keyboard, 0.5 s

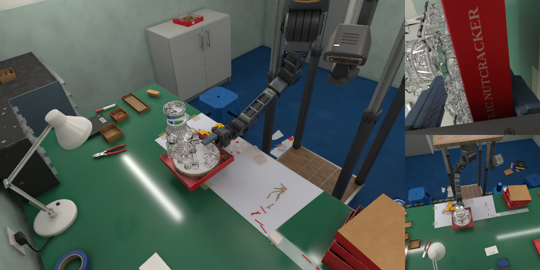R -57 818 837, -76 -3 -66, -2 100 -2, 68. Camera 930, -6 66 75, 100 9 0

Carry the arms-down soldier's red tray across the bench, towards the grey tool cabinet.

> a101 r6 s12 e1 x39
